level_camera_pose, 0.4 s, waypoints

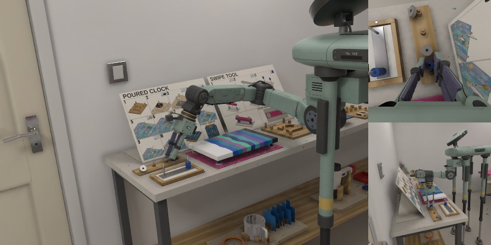R -90 504 1390, -46 87 -18, -37 0 93, 19. Base. Camera 539, -2 26 96, 100 9 0
R478626598454587482463500593019 B500500500

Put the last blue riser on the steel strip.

R476616589453587483465500594013
